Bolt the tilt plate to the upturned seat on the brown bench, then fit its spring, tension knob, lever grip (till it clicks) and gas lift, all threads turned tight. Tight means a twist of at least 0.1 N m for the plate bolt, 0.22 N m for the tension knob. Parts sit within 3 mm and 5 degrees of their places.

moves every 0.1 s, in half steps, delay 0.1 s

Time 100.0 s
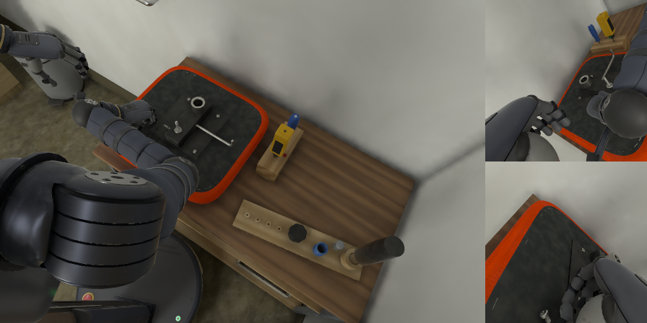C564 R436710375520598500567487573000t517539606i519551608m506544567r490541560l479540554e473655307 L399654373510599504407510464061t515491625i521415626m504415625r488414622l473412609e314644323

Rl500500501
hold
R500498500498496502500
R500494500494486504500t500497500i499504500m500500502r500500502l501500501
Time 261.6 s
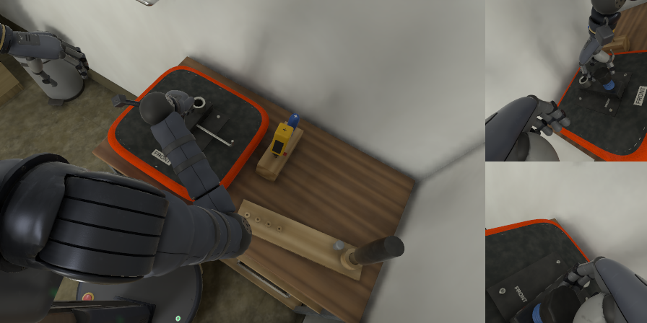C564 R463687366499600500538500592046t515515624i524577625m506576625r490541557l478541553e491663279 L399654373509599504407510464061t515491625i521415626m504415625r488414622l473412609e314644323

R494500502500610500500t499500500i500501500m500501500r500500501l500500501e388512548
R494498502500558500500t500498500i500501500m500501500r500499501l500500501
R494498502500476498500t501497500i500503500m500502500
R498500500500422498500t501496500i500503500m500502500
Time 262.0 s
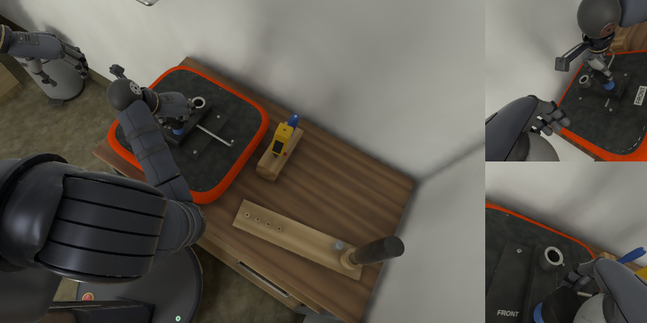C564 R462687366499600500582501557050t513514624i524579625m506579625r490541558l478541553e478664284 L399654373510599504407510464061t515491625i521415626m504415625r488414622l473412609e314644323

R502500498500406500500e605480470
R502500498502404502500
R500498500502404502500r500500501l501500501
R498498500500406500500t501501500m501501500r500500502l500500502
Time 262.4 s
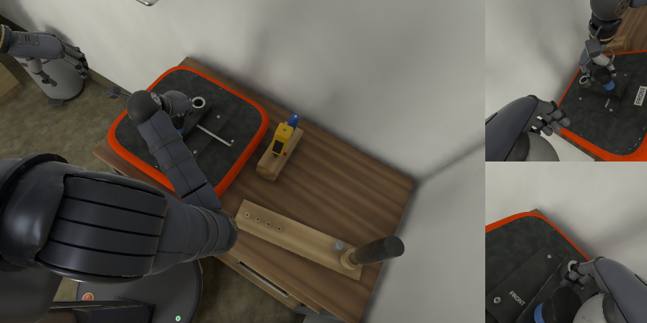C564 R462687366500600500522500597056t514510624i524582625m506581625r490541558l478541553e503658278 L399654372510599504407510464061t515491625i521415626m504415625r488414622l473412609e314644323

R498500502500406500500r500501504l501498503
R502500502500406502500r500500504l501498503
R504498500500406502500r500500504l501499502
R504498500500406502500r500500502l500500502
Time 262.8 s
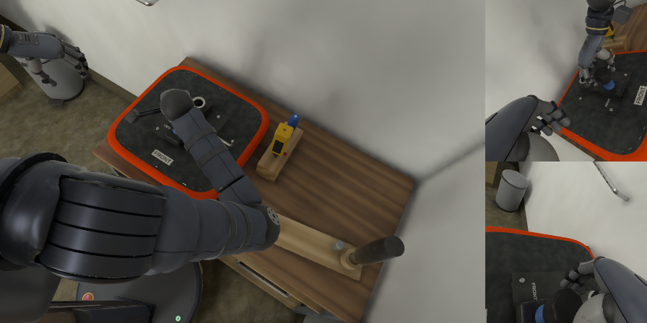C564 R461687366501600500461501592055t515511624i524582625m507581625r490541562l478539556e518649280 L399654373510599504407510463061t515491625i521415626m504415625r488414622l473412609e314644323

R502498502500404502500t500501500i500499500r500500503l500500503
R500498504500404502500t500505500i500495500m500495500
R500500504500406502500
R498498502500456502500t500505500i500495500
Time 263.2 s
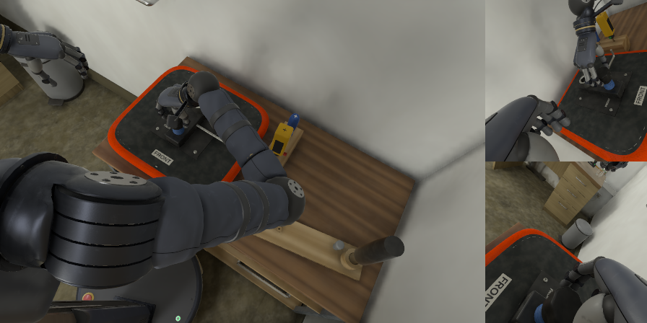C564 R462687366500600500406500535051t515513624i524579625m507579625r490541565l478539559e525637295 L399654373510599504407510464061t515491625i521415626m504415625r488414622l473412609e314644323

R500498500500532500500i500499500m499500500
R500500498500580500500t500511499i500497500m500498500r500500498l501500498e507520448
R500500498500594500500t502518498i499494499m500495499r500500497
R498500498500596500500i499492499m500493499l501500497
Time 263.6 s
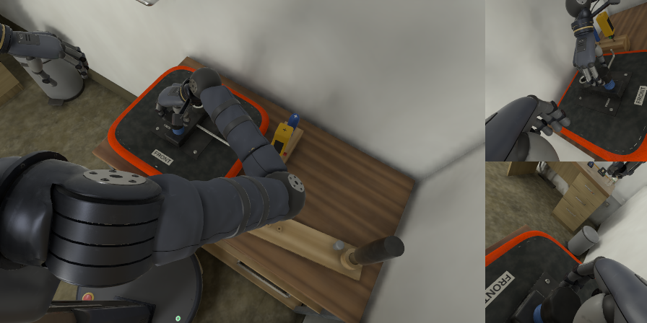C564 R462687366500600500419500558048t513515624i524578626m506578625r490541565l479539559e526640287 L399654373510599504407510464061t515491625i521415626m504415625r488414622l473412609e314644323

R496500500500596500500t504518497i499489498m500490498r500500497
R496500500500596500500r500500497l501500497e438564463
R496500500500596500500
R496500500500596500500t504519497i499491499r500500497l500500498
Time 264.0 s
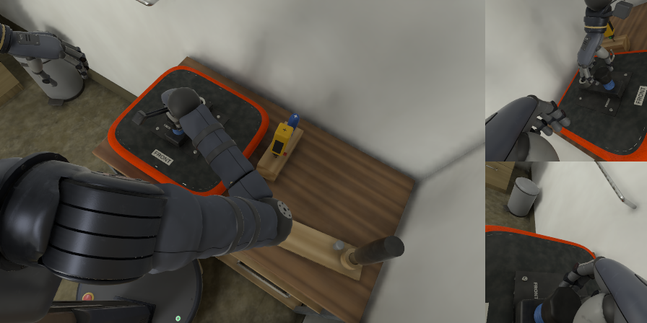C564 R462687366500600500477500597047t513515624i524577625m506577625r490541561l479539555e514652279 L399654373509599504407510464061t515491625i521415626m504415625r488414622l473412609e314644323

R498500500500596498500l500500498
R498500500500596498500t509519497i498491499r500501497l500500498
R500500500500598498500
R498500500500598498500t510519497l500501498e390524534
